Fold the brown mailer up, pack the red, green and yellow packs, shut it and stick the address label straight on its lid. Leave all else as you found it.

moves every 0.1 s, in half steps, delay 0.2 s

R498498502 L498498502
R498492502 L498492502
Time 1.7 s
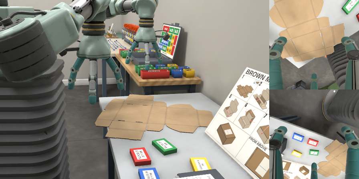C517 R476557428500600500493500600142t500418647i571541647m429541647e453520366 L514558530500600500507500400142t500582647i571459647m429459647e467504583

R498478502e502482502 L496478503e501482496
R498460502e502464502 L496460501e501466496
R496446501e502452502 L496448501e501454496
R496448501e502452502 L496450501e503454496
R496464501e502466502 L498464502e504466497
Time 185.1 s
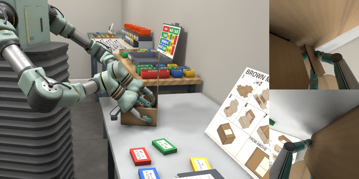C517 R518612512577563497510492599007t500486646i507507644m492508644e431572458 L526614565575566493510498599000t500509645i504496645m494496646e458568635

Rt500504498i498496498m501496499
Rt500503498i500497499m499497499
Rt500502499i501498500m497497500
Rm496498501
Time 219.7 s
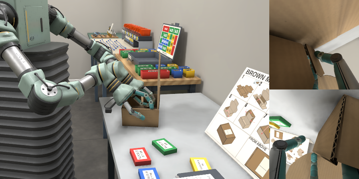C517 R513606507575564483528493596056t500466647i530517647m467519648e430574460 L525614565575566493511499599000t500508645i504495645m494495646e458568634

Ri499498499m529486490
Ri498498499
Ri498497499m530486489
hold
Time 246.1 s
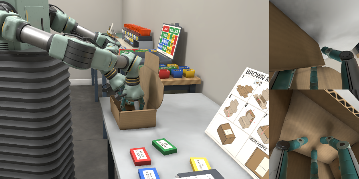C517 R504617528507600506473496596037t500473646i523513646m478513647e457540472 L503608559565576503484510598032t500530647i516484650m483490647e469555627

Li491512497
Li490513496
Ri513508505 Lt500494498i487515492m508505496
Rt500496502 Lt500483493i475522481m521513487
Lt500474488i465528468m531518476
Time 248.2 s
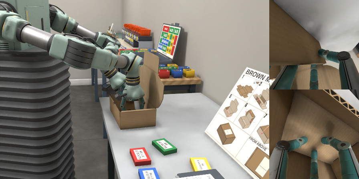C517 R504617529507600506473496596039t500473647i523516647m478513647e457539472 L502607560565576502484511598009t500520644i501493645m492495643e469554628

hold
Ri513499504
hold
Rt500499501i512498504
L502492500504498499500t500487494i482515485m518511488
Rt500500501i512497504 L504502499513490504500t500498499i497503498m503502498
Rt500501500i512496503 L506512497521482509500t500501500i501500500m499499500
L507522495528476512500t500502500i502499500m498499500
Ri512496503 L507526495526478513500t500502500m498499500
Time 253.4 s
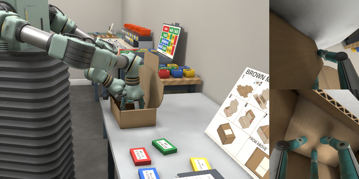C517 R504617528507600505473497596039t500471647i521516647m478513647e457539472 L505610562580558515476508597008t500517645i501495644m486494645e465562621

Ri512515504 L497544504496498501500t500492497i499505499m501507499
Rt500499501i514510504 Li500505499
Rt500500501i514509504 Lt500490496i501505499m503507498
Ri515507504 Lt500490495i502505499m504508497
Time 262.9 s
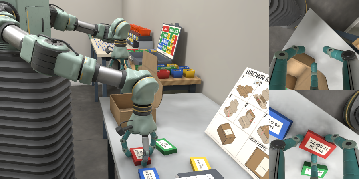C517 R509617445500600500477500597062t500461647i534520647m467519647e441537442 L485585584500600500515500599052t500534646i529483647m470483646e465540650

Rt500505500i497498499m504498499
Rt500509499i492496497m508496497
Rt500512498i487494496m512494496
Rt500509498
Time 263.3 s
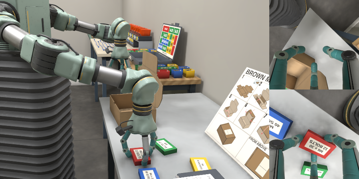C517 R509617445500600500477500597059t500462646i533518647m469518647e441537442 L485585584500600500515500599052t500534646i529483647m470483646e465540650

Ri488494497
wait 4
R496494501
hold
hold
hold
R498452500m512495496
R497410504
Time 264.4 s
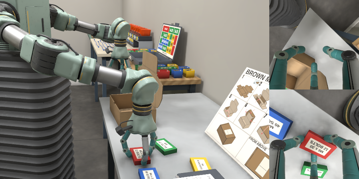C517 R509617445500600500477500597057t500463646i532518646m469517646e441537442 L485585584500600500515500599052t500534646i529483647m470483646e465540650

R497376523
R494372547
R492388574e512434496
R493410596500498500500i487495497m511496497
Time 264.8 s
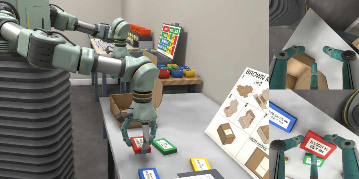C517 R509603448500600500477500597057t500463646i533518646m470517646e440529438 L485585584500600500515500599052t500534646i529483647m470483646e465540650

R491440616
R489468631500496502500
R488486641500496502500
R489494643500496502500
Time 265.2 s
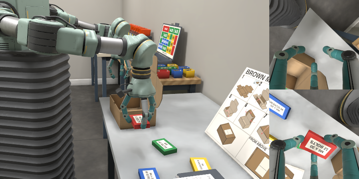C517 R508591464500600500476500597057t500463646i532518646m469517646e442521439 L485585584500600500515500599052t500534646i529483647m470483646e465540650

R489494645500496500500 L498496500
R489496645500496500500
R487498645
R483502644
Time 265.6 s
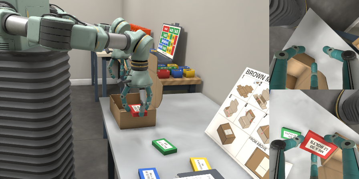C517 R507591486500600500474500597057t500464646i532518646m469518646e449521447 L485585584500600500515500599052t500534646i529483647m470483646e465540650

R481504644502498500500
R478506642i487495497m512497497
R477506642
R477506634
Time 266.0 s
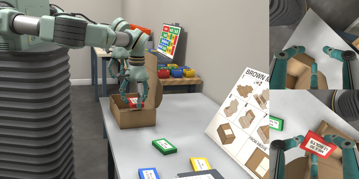C517 R504592509500600500473500596057t500464646i532518646m470518646e455521459 L485585584500600500515500599052t500534646i529483647m470483646e465540650

R483502599
hold
R495498521
hold
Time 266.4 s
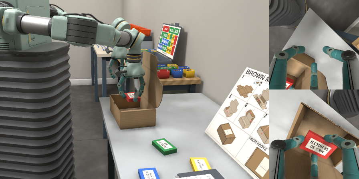C517 R502593526500600500473500596057t500464646i533519647m470518646e460521471 L485585585500600500515500599052t500534646i529483647m470483646e465540650

hold
Ri486496496
hold
hold
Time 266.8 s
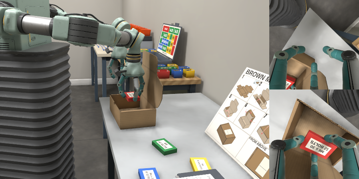C517 R502593527500600500473500596057t500464646i533519647m470518646e460521471 L485585584500600500515500599052t500534646i529483647m470483646e465540650

hold
R497498496
hold
hold
hold
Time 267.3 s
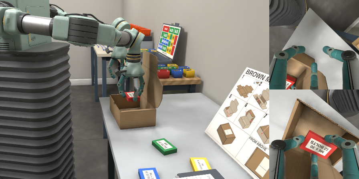C517 R502593527500600500473500596057t500464646i532519646m469519646e460521471 L485585585500600500515500599052t500534646i529483647m470483646e465540650

hold
R497532506
R496570515
R495602521
R495608523
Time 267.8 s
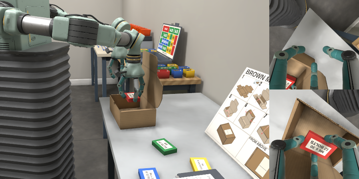C517 R502597528500600500473500596057t500464646i532519646m469519646e460524472 L485585585500600500515500599052t500534646i529483647m470483646e465540650

R494588517
R495560509
R496536503e498524514
R496524501
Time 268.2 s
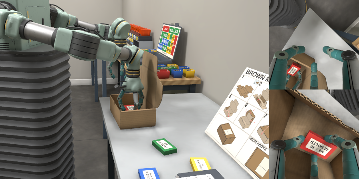C517 R501613531499600500473500596057t500464646i532519646m469519646e459535477 L485585585500600500515500599052t500534646i529483647m470483646e465540650

R498516498
hold
hold
hold
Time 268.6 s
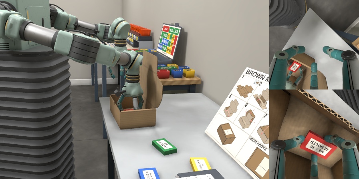C517 R501616531500600500473500596057t500464646i532519646m469519646e459536478 L485585585500600500515500599052t500534646i529483647m470483646e465540650

R496496501
hold
Rt500505499i490497498m509498498
Rt500502500i497499500m503499500
R498496498t500499500i501500500m499500500
Rt500498500i502501500m498501500
Rt500496500i503501500m498502500
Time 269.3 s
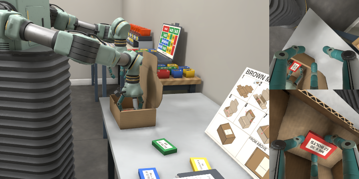C517 R501616531500600500473500596058t500464646i533520647m469519647e459536478 L485585585500600500515500599052t500534646i529483647m470483646e465540650

Rt500495500i503502500m497502500
Rt500490500i508505500m491505500
Rt500491500i507504500
Ri505502500
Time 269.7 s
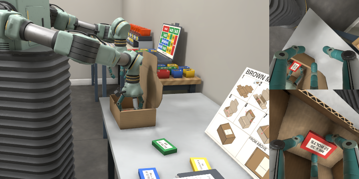C517 R501616531500600500473500596066t500460646i536521647m466521647e459536478 L485585585500600500515500599052t500534646i529483647m470483646e465540650

Rm497501500
R498490498
R496452499
R494406497
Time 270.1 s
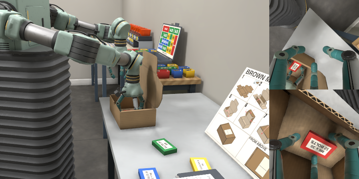C517 R501616531500600500473500596080t500452646i542524647m459524647e459536478 L485585585500600500515500599052t500534646i529483647m470483646e465540650

R493374491
R491364477
R497382444
R498408409498502500500
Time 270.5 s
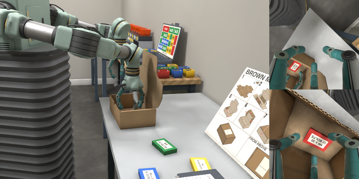C517 R501603530500600500473500596081t500452646i542524647m458524647e460526474 L485585585500600500515500599052t500534646i529483647m470483646e465540650

R476440394500512500500
R446464396500524500500
R419478404500532502500
R403484410500536502500
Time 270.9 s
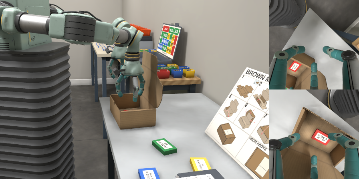C517 R499589518501600500476500597081t500452646i542524647m458524647e456517460 L485585585500600500515500599052t500534646i529483647m470483646e465540650

R400484412500538502500
R398486413500540502500
R400486412500540500500
R404488418500538500500
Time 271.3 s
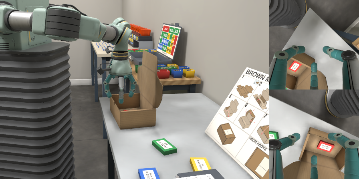C517 R486587503500600500495500600081t500452646i542524647m458524647e446513443 L485585584500600500515500599052t500534646i529483647m470483646e465540650

R430490441
R457492467500514502500
hold
hold
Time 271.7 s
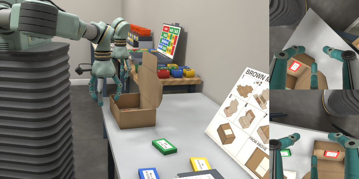C517 R472585491501600500513499599081t500452646i542524647m458524647e436510432 L485585584500600500515500599052t500534646i529483647m470483646e465540650

R498498500
hold
B500499501
B500494507
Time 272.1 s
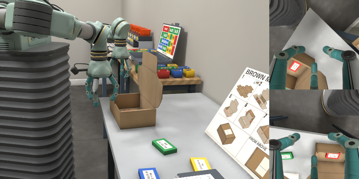C517 R471585490500600500515500599081t500452646i542524647m458524647e435510432 L485585584500600500515500599052t500534646i529483647m470483646e465540650

B501483519
B502470534
B503459548
B504449558
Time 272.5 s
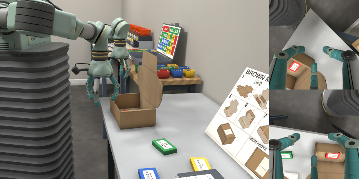C517 R473585491500600500511500599081t500452646i542524647m458524647e441510429 L484585585500600499511501599052t500534646i529483647m470483646e459540648

B505442566
B506438571
B507437574
B507438573
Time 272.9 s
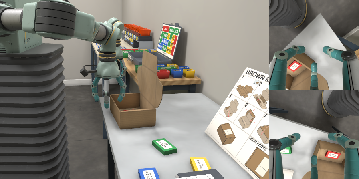C517 R482585486500600500493500600081t500452646i542524647m458524647e462510420 L476585581500600500494500600052t500534646i529483647m470483646e440540640

B506441569
B505447561
B503455552
B502466540
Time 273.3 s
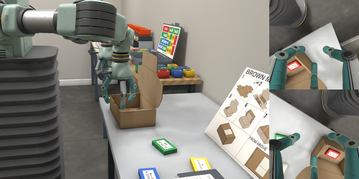C517 R493585485500600500473500596081t500452646i542524647m458524647e487510417 L468585576500600500473500596052t500534646i529483647m470483646e420540627

B501478526
B501490512
hold
hold
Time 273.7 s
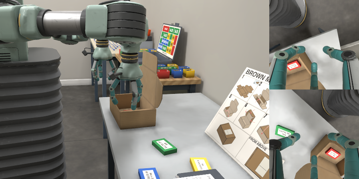C517 R499585484500600501463499593081t500452646i542524647m458524647e497510417 L464585573500600500463500593052t500534646i529483647m470483646e413540620

hold
hold
hold
hold
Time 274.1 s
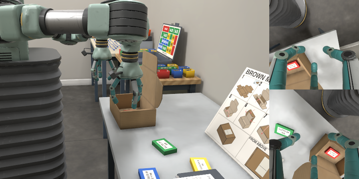C517 R499585486500600500463500593081t500452646i542524647m458524647e497510417 L464585574500600500463500593052t500534646i529483647m470483646e413540620

hold
hold
R538508485500498500500t500497501i503502500m497502500
R580516465500496500500t500494501i506503500m494503500
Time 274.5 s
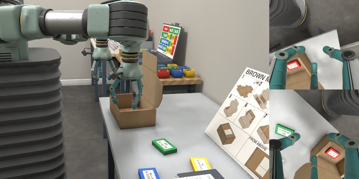C517 R499585485500600500463500593081t500452646i542524647m458524647e497510416 L464585574500600500463500593052t500534646i529483647m470483646e413540620

R613520443500494500500t500494500i505503500
R622520427500492500500
R614522416500492498500
R603532412500492498500
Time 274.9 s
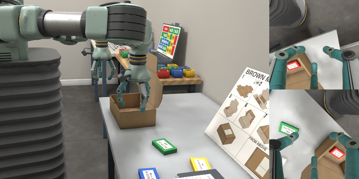C517 R510588480499600500461500592092t500446647i546527647m453527647e496514412 L464585574500600500463500593052t500534646i529483647m470483646e413540620

R587556414500492498500
R575576424
R549566447
R526540470500498498500
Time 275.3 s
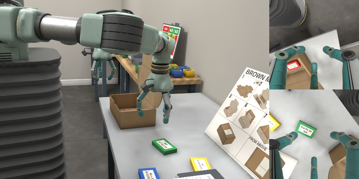C517 R527594467499600500457499590093t500445646i547527647m453527647e493520407 L464585574500600500463500593052t500534646i529483647m470483646e413540620

hold
hold
hold
hold
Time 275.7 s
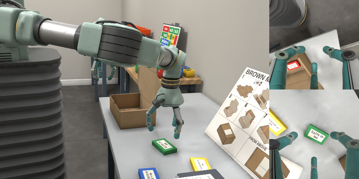C517 R532601462499600500456500590093t500445646i547527647m453527647e493523406 L464585574500600500463500593052t500534646i529483647m470483646e413540620

hold
hold
R498498502
hold
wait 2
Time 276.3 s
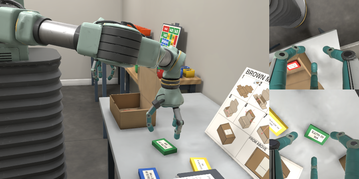C517 R532601462500600500456500590093t500445646i547527647m453527647e493523406 L464585574500600500463500593052t500534646i529483647m470483646e413540620

R494538501t500501500i499500500m501500500
R494576501500502500500
R492596499
R496586499
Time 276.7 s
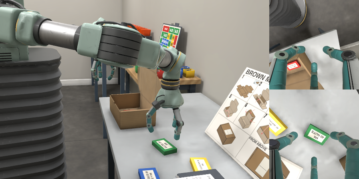C517 R532608462500600500456500590092t500446646i546527647m453527647e493526407 L464585574500600500463500593052t500534646i529483647m470483646e413540620

R496556501
hold
hold
hold
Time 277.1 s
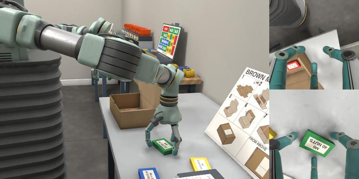C517 R531617462499600500456500590092t500446646i546527647m453527647e493532409 L464585574500600500463500593052t500534646i529483647m470483646e413540620

hold
Rt500504500i497498500m503498500
Rt500505500i496498500m504498500
Rt500505500i496498500m504498500
Rt500505500i496497500m504498500
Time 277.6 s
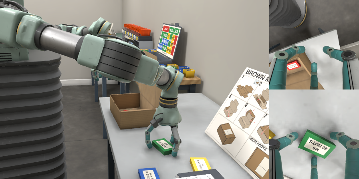C517 R531617462500600500456500590086t500450646i544526647m456526647e492532409 L464585574500600500463500593052t500534646i529483647m470483646e413540620

Rt500505500i496497500m504497500
Rt500505500i496497500m504497500
Rt500505500i496498500m504497500
Rt500505500i495498500m504497500
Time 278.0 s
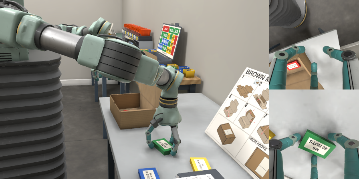C517 R531617463500600500456500590076t500455646i540523647m460523647e492532409 L464585574500600500463500593052t500534646i529483647m470483646e413540620

Rt500505500i495498500m505498500
Rt500505500i495497500m505498500
Rt500499500i495497500m505498500
Rt500498500i495497500m505497500
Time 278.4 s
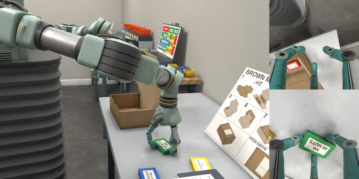C517 R531617462500600500456500590065t500460647i535521647m464521647e492532409 L464585574500600500463500593052t500534646i529483647m470483646e413540620

Ri498499500m505497500
Rt500502500i498499499m502499499
Rt500506499i493496498m506497498
Rt500510498i489494496m510494496
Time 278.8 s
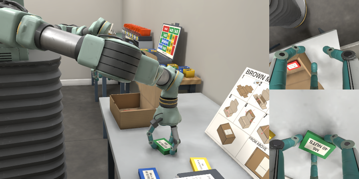C517 R531617463500600500456500590062t500459647i533519647m467518647e492532409 L464585574500600500463500593052t500534646i529483647m470483646e413540620

Rt500509498i487493496m512494496
hold
Rm511495497
hold
hold
